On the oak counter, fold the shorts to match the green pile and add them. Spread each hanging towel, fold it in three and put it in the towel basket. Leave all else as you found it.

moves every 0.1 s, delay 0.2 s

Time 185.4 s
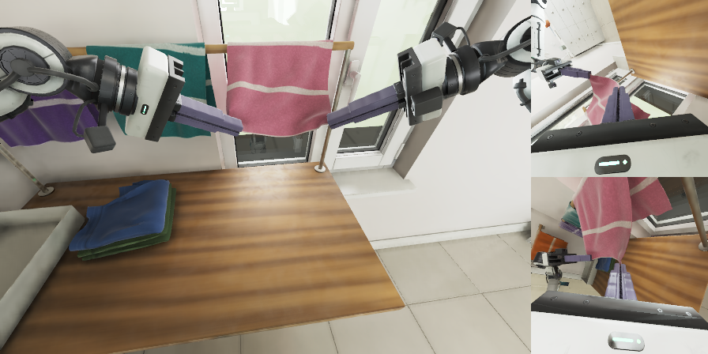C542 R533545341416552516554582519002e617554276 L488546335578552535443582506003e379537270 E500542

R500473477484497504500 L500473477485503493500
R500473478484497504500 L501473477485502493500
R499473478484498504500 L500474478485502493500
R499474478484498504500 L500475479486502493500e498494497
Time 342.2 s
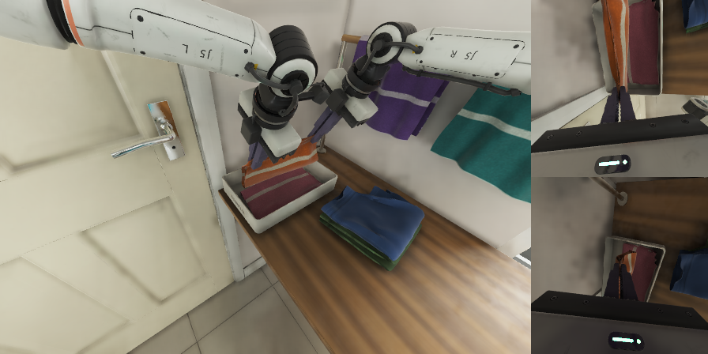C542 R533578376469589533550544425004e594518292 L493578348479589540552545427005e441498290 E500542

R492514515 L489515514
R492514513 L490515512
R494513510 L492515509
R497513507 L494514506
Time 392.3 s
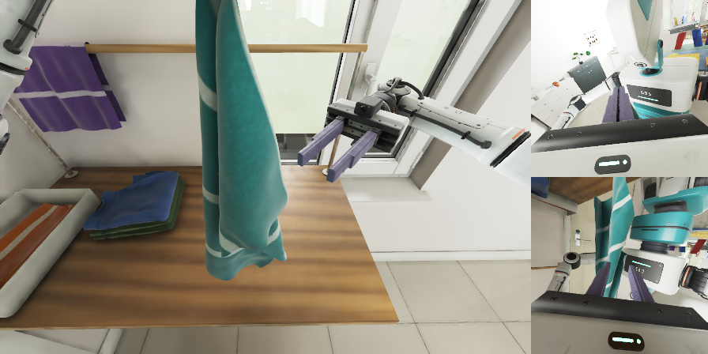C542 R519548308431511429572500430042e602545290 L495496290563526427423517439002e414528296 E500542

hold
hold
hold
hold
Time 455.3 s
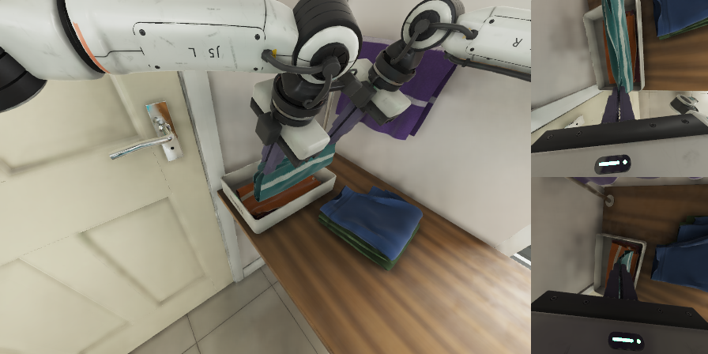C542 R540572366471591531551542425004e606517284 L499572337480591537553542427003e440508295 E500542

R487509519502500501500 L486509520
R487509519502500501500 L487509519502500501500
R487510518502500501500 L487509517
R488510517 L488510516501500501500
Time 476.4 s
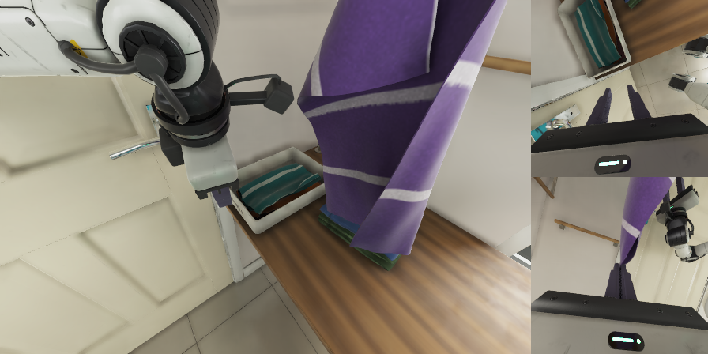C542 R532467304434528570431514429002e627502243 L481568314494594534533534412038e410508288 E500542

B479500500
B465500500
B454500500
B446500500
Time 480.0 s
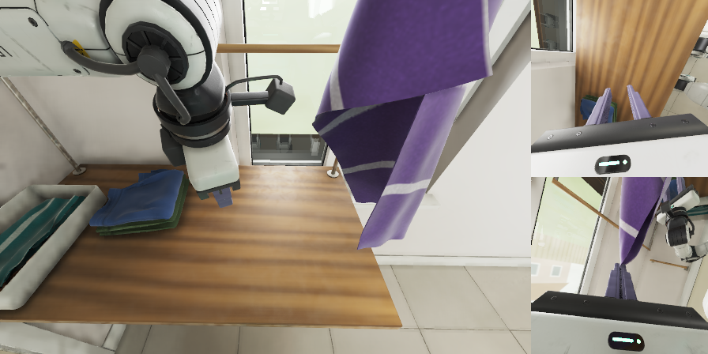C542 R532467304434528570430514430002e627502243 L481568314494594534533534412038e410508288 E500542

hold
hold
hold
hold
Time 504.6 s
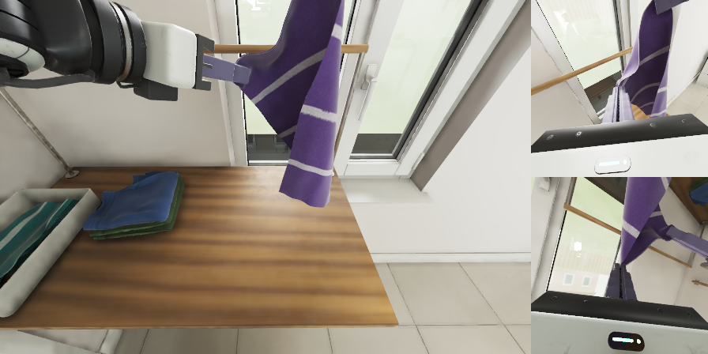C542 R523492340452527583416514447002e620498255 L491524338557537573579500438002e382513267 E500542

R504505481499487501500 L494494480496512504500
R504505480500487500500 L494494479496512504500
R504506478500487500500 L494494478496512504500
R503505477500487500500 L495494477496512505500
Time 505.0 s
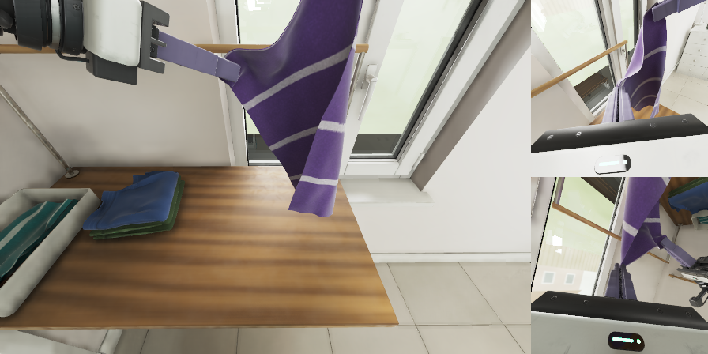C542 R524494332439527574426513434002e627508251 L488522331566544561568500427002e377514261 E500542

R503505477499487500500 L495494476496512505500
R504505477499487500500 L495494476496511504500
R504505476500487500500 L495494476497511504500
R503505476500488499500 L496494476498511504500
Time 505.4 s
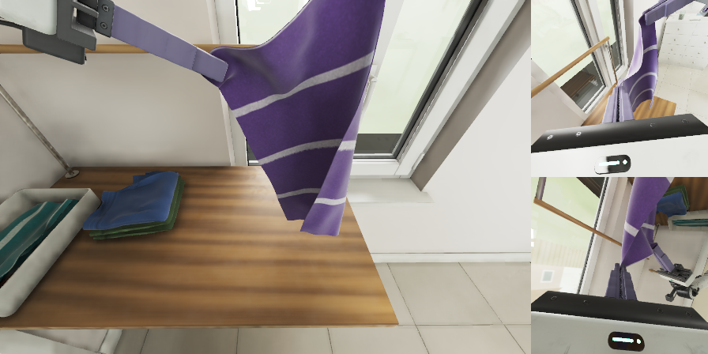C542 R526496322425527561440512421002e632517247 L486519320572552546554500416002e376515259 E500542

R502505477500489499500 L496494477498509504500e500496497
R501505477501490499500 L496494477498508505500e500494497
R501505476501490498500 L497494476499508504500e501495498
R501506475500490498500 L498495476499508504500
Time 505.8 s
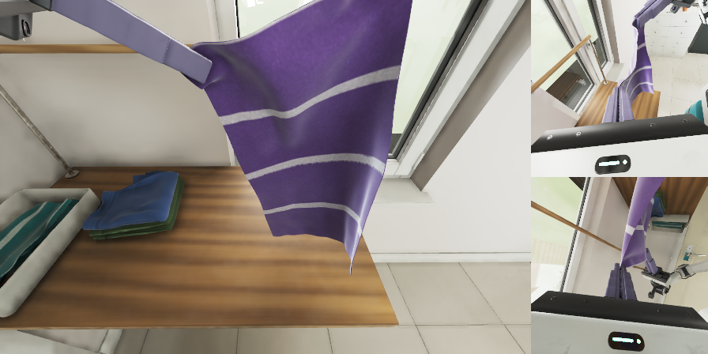C542 R527498310415527546456514411002e635522243 L484516308575558532539500408002e375514257 E500542

R501506473500490498500 L497495475499507504500
R502506472501490497500 L498493473500507504500
R502506470501490497500 L498493471500508504500
R501506469500490497500 L498494470500508504500
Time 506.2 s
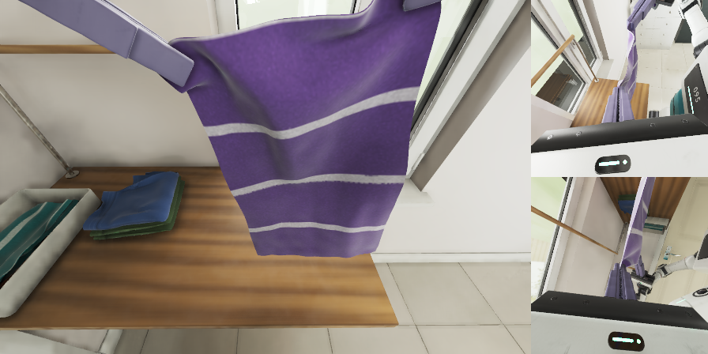C542 R528501298410530533471516406002e637526239 L482513297574563523529502404002e375513256 E500542

R501506470500490497500 L498494470500508504500
R501506470500490496500 L498494471501508504500
R501506471500491496500 L498494473501507504500
R502506473501491497500 L498495473500506504500e502492496
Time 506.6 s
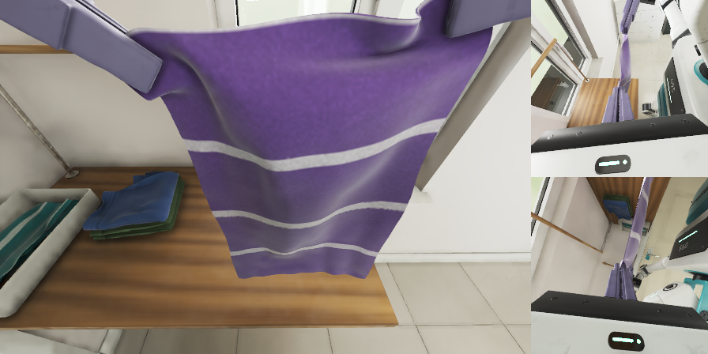C542 R529503286408533521484518403002e638528236 L482510285573567516518504402002e376511256 E500542

R502505475501492498500 L499495475500506503500e501493495
R501504477500493498500 L499496478500506502500
R501503481500494497500 L499496482500505502500
R501503485500495498500 L499497485500504502500
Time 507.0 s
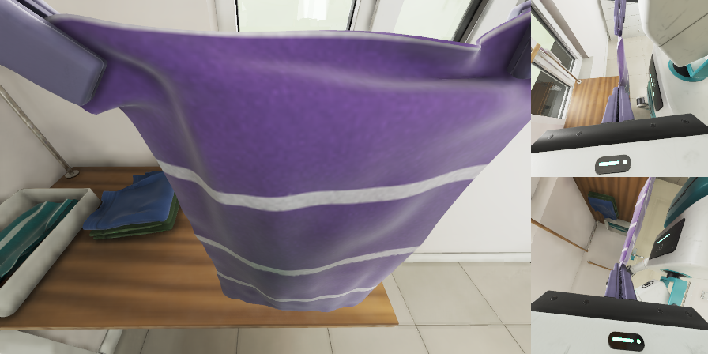C542 R529506273408537509498519402002e638530234 L481508272571570509508505400002e376508254 E500542

R501503489500496499500 L500498489
R501502493 L500499494500501501500
R500501497500499499500 L499499497
hold
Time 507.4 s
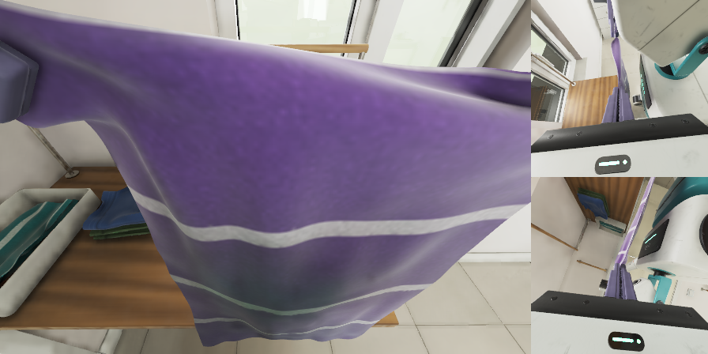C542 R530507268408539504504519402002e638530233 L481507267569572507504506400002e377506254 E500542

hold
hold
hold
hold
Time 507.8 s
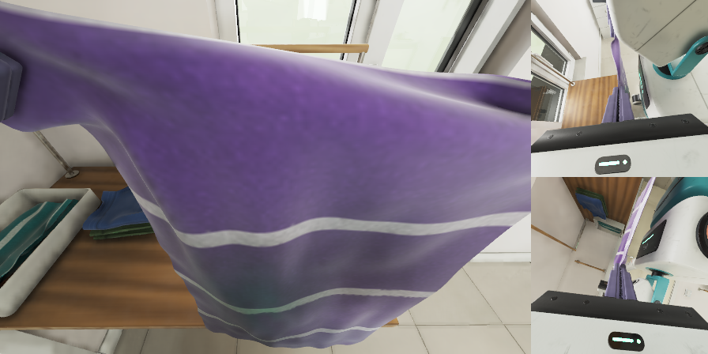C542 R530507268408539504504519402002e638530233 L481507267569572507504506400002e377506254 E500542

hold
hold
hold
hold
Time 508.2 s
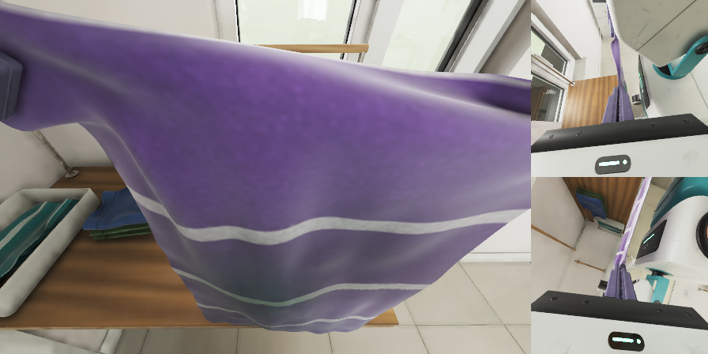C542 R530507268408539504504519402002e638530233 L481507267569572507504506400002e377506254 E500542

hold
hold
hold
hold
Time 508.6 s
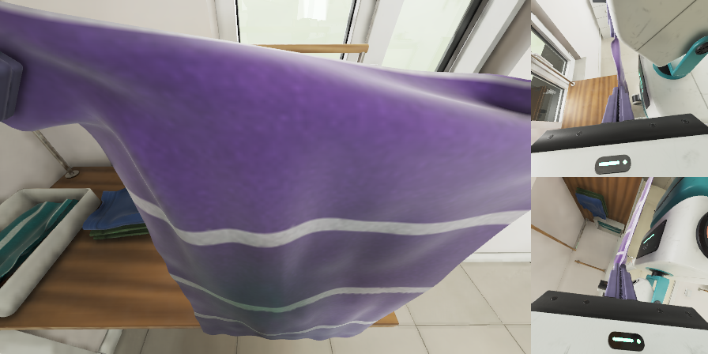C542 R530507268408539504504519402002e638530233 L481507267569572507504506400002e377506254 E500542

hold
hold
hold
hold
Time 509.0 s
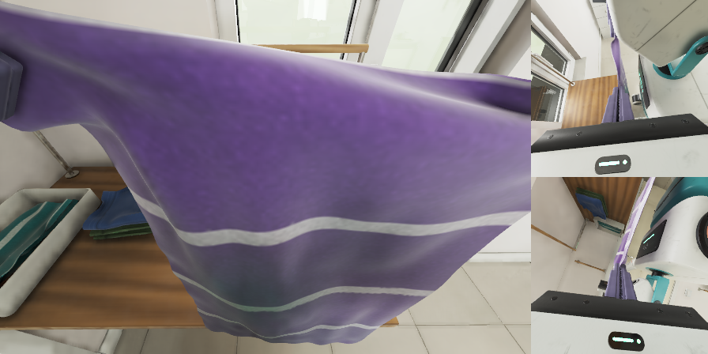C542 R530507268408539504504519402002e638530233 L481507267569572507504506400002e377506254 E500542

hold
hold
hold
R501503500499500499500 L500503500
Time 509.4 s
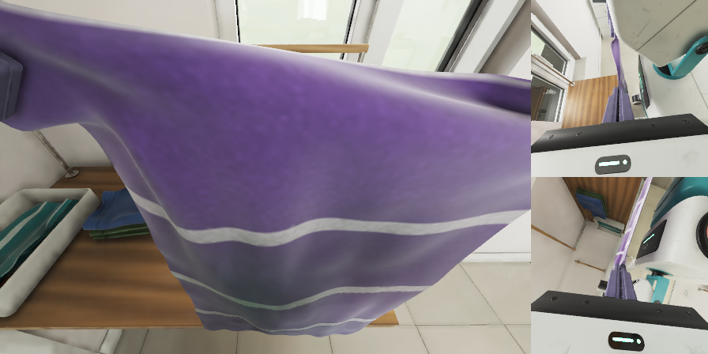C542 R530507268408539504504519402002e638530233 L481507267569572507504506400002e377506254 E500542

R501507501498500499500 L500507500
R500512501497501498500 L499512501499501501500
R500517501497502497500 L499516502499501502500
R501521502496502496500 L499521502498501502500
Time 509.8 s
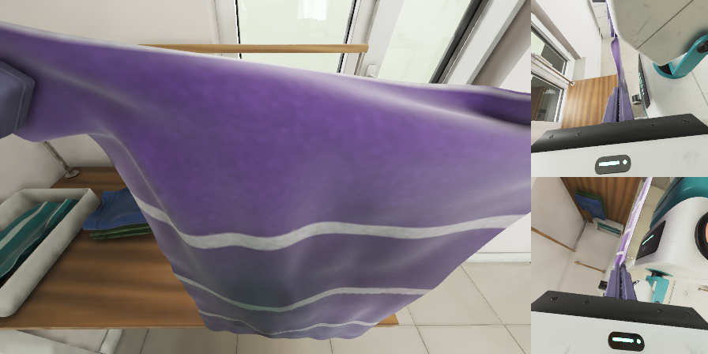C542 R530509268409540503504517402002e638531233 L481509267569572507504506400002e376508254 E500542

R502523503495502496500 L499523502498501502500
R501523503495502496500 L499523503499500502500
R501523504496502496500 L499522504499500502500
R501523508495503497500 L499522508499500502500e498505499
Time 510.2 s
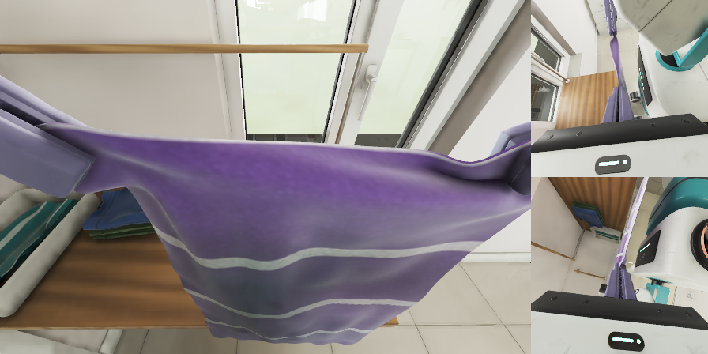C542 R530518269411545503502510401002e639533230 L481518268567575504502503400002e375512254 E500542

R501522514494504497500 L499522514499500503500e499504501
R501523522494504498500 L499522521499499504500
R501524530493505499500 L499523529500499504500
R501524536492506499500 L499524534500499504500
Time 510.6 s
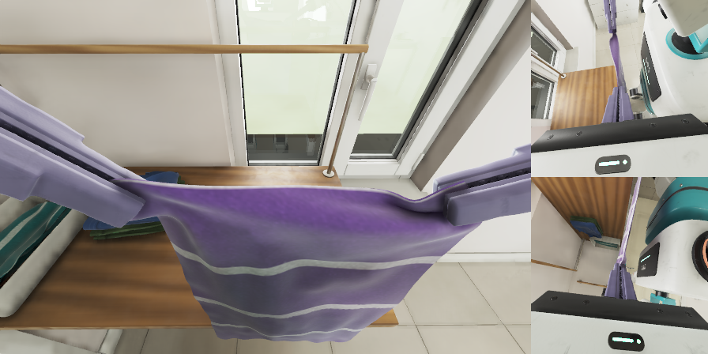C542 R530528274413549504497502400002e639534231 L480528273564577502502502400002e375514256 E500542

R500524538492506499500e497494515 L499524536501498505500
R500525537492507499500e497493515 L499524535501498505500
R501524536493508499500 L499524534501498504500
R500524535493508498500 L499525533502498504500
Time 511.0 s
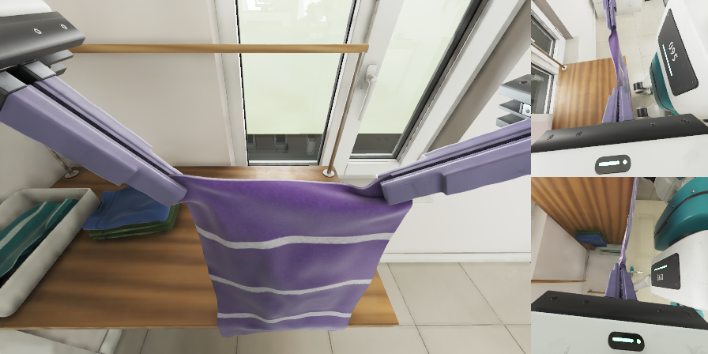C542 R530541291414550504488488401002e638532237 L480541289558582504504502400002e377516262 E500542

R500524533493509498500 L500524532502498504500
R501524532492510498500 L500524531502497504500
R501524532492511498500 L499524530502497504500e508502511
R500525532492511498500 L499524531502498504500e508501511
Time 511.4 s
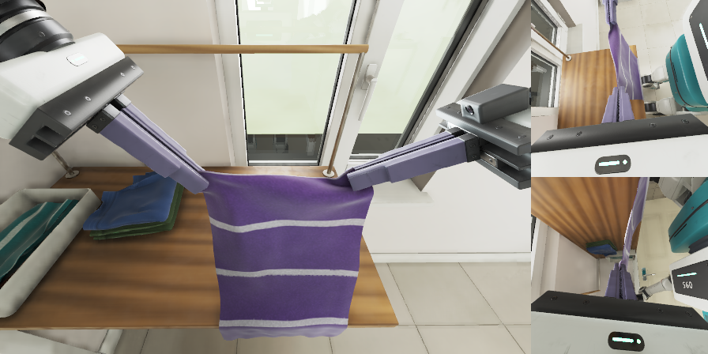C542 R530551303415553508477479405002e636532245 L480550302553584506506504400002e380518268 E500542

R500525531492511498500 L500524530502498504500
R500525531492511498500 L500524530502498504500
R500524531492511499500e492495518 L499524530502498504500
R500523530493511499500 L499524530502498504500
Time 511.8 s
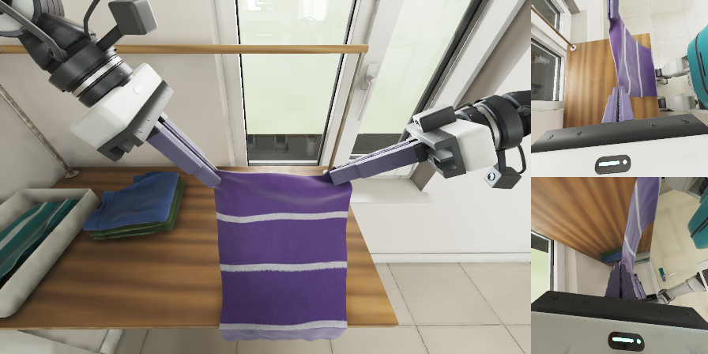C542 R530562317419556514462468413002e633531252 L480561315548587510509506401002e385520274 E500542

R500523529494511499500 L500524529502498503500
R500524528494511499500 L500523528502498503500
R500523528495510499500 L500523527503498504500
R500522527497510499500 L500523527503498504500
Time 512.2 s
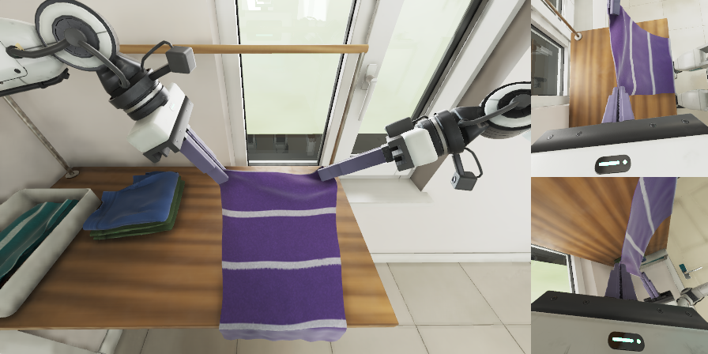C542 R529573331422560521448459425002e630530260 L480572328542590512511509401002e390522280 E500542

R500522527498510499500 L499522527502499504500
R499523527499510498500 L499523526502499504500e514502511
R499524527500510497500e489494515 L500523526503499504500
R500523526501511496500e488492515 L500522526503499504500
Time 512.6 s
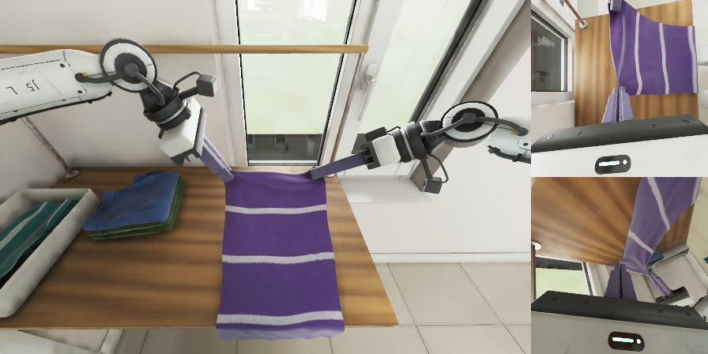C542 R529583343427562529437456436002e626531267 L480583340536592516512512401002e396525285 E500542

R501521526501511496500e487491515 L500522525503499504500
R500521525502510496500 L500521524503499504500
R501520524502509496500 L499520523503499504500
R501518522502509497500 L499519521503499503500
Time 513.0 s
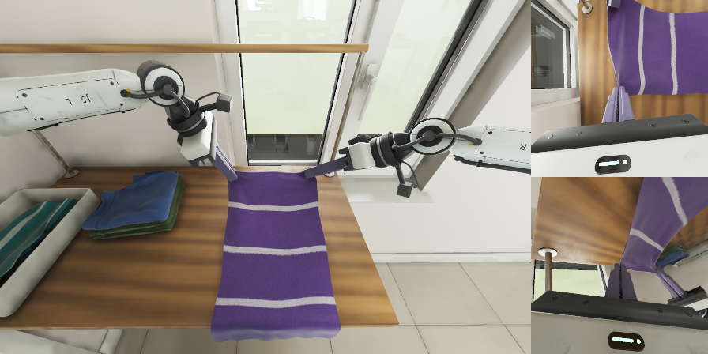C542 R529594356437566542424461447002e619527275 L480594353530593520512517402002e403527290 E500542

R501516520502508498500e485494514 L500516520503499503500
R500515519501506498500e487502513 L500515519502499504500
R500515518501506499500e488506512 L500515518502499504500
R500515518501506500500e489508511 L500515518503499503500
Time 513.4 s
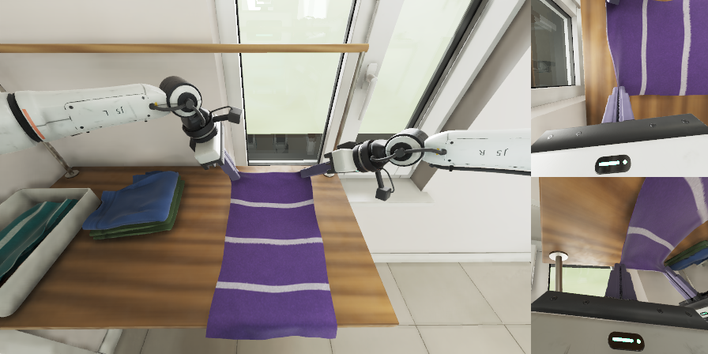C542 R529602365445567550418465455002e613526281 L479602362524594523512521403002e410530294 E500542

R500514518501505500500e490510510 L500513518503500503500
R500513517502505499500e491512509 L500513517502500503500
R501513516502505499500e493514507 L500513516502499503500
R501510515501504500500e495514505 L499510514502499503500
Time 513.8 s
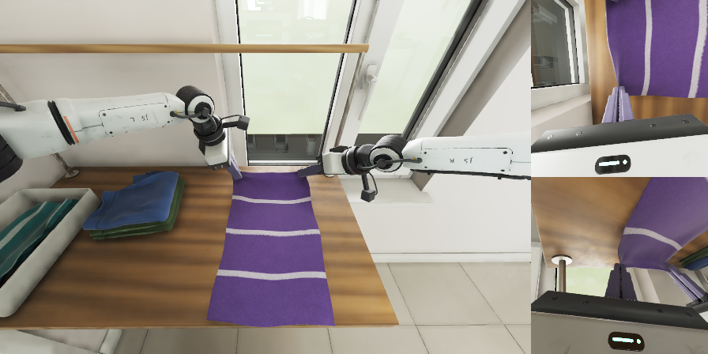C542 R529607372449566554415466461002e608530286 L479607369520595526512524404002e416534297 E500542

R500508512500504500500e495513505 L500508511502499503500
R500506508501503500500 L500506508
R501504505 L500504505501500501500
R501502503 L500502503
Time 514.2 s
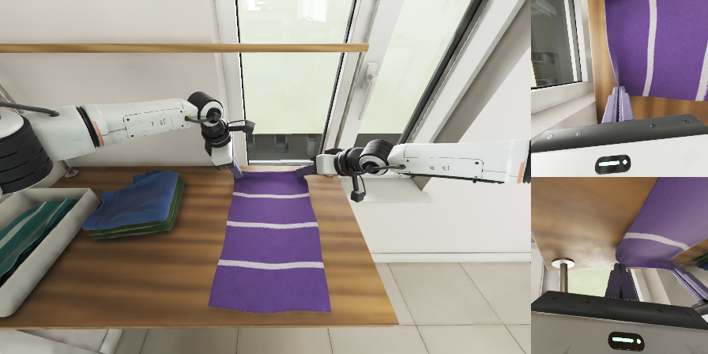C542 R529612378452566558412467466002e606536288 L479612375516595528512526404002e421536299 E500542

L500500501501500500500
hold
hold
R501500500500501500510 L500500501500500500506
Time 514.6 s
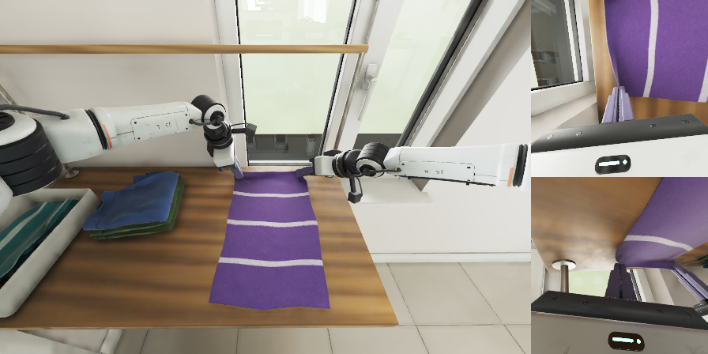C542 R529613379452565559412467466002e606537288 L479613375515595529512527404002e422536299 E500542

R502499501500501499514 L500500502500500501511
R503499501501501499500 L500500503501500501500
R504499501502501499517 L500499504502500501508
R504499501501501498500 L500499504502499501500
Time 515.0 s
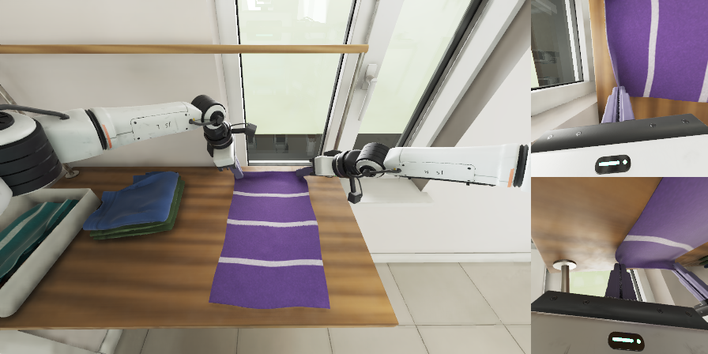C542 R530613379454565560411468467016e606537288 L479613376514594529511528405013e423536299 E500542

R504499501501501498500 L500499504502499502500
R505499501501501498500 L499499505503500502500
R506500500501501498500 L500499507504500501500
R506498501501501498500 L500499508506499501500
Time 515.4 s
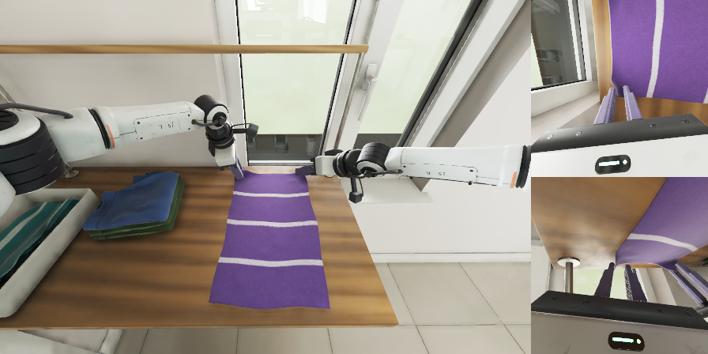C542 R531612379456566562410471467024e607537287 L479612378512594532512531406020e424536299 E500542

R506499501500501498500 L500498508507499501500
R507498501500501498500 L499498507506500501500
R507498501501501497500 L499498506505500501504
R507497501500500496500 L500495506505499500500
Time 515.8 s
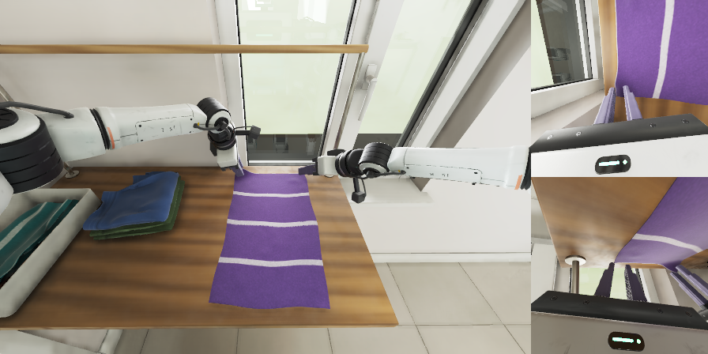C542 R534612380459566563409474469024e608537286 L479611381510591541512539409020e423535299 E500542

R507495500500500496503 L500493505504499500505
R507493500500499496500 L499492505503500501500
R508494500499499495500 L500491504503500501506
R506495500499499496500 L501492503
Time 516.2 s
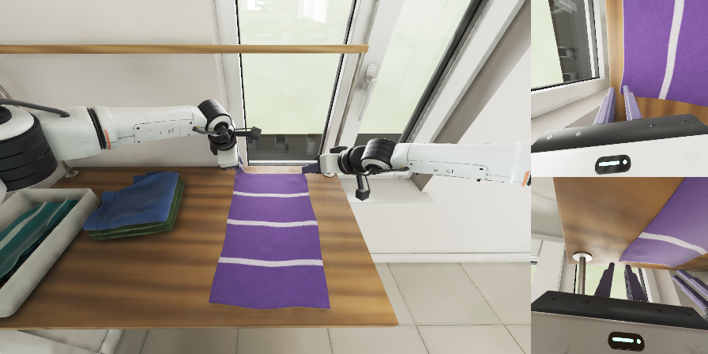C542 R537610380463568563407479469024e609534286 L479609384509588547512545412024e422533299 E500542

R504496499500499497500 L500494502501500500500
L500497501501500500500
hold
hold
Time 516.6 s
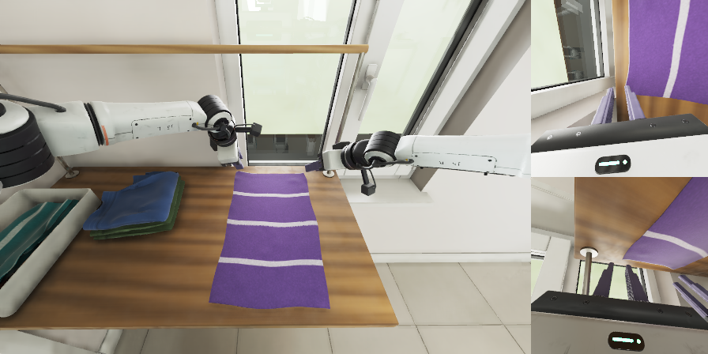C542 R540608380466570562407484467027e609532285 L479606385509587549512548413026e422532299 E500542

R499497498499498499503 L499498497499500500503
R498494496499496497500 L499495494498500500504
R497490492499494495500e498485499 L499491489496500499500
R497487488498492493500e499484498 L499488484495500498506
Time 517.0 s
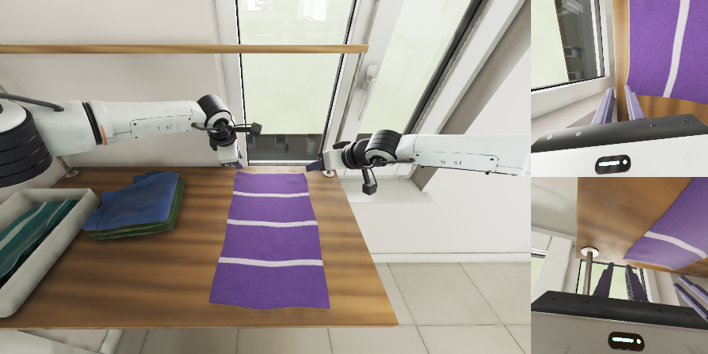C542 R540607379466571561407485465027e608530285 L479605384509587548512547413026e421531299 E500542

R496484486498490491500e499483497 L498486481494501498500
R495484484497488490504e499485497 L497487479493501499500
R495487482497488490500 L498489478494501499500
R495489481497488491500 L498491478494501499500
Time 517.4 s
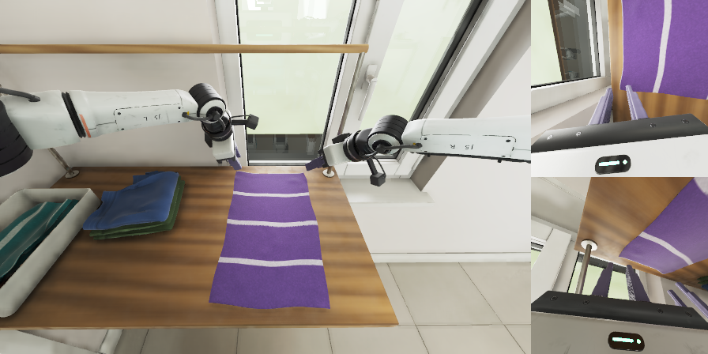C542 R538601374467577555412495453034e608523284 L478600377511590541512540409032e417527297 E500542

R496492480497488491500 L498493477494501499500
R496495479497489491500 L498495476495501500503
R495496476496488491500 L498496474495501501500
R494496474496487490500 L498496472494501501500
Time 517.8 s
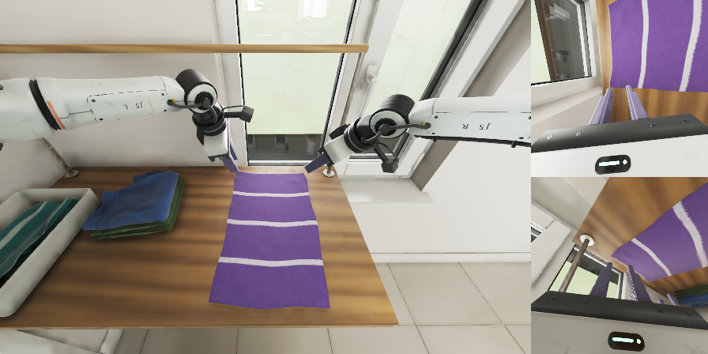C542 R536596364470584544423506436034e608519283 L477596365513594533511532406032e412525294 E500542

R494497471496487489500 L498497470494501501500
R494497469496486490500e496487498 L498497468495502501500
R495497468497486490500 L498496467495502501500
R496497467496486490500 L499497467495501501500e492492494
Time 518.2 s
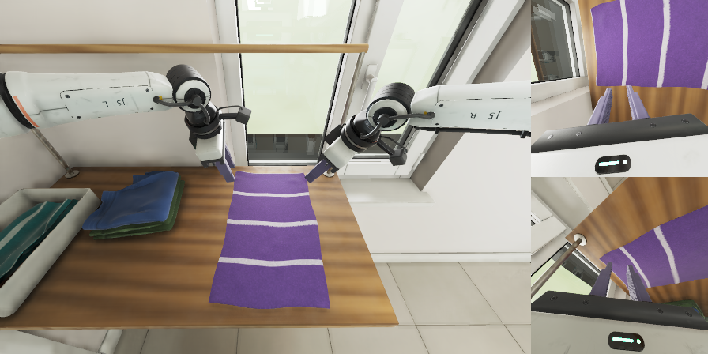C542 R534594353475590535437512423034e607514282 L476594354512596526509525404035e407522292 E500542

R496498467496487491500 L500499467495501501500e493492494
R495499467496487492500 L499499467495501501500
R495499468496488493500 L499499467495501502500
R496499469496490494500 L500499468495502502500
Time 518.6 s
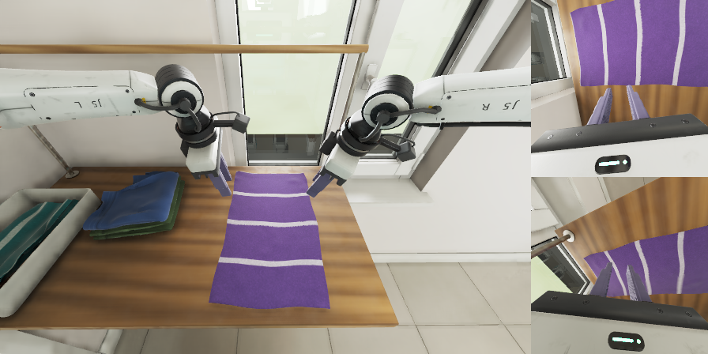C542 R532593338482595526457516411034e605510281 L476593339511597519507519402035e403520289 E500542

R497501468496491495500 L501501468496502501500
R497503467496491495500 L501503467496501501500
R497505466496491496500e498495499 L501505466496501501500
R497507465495491497500e498495499 L501507465496501501500
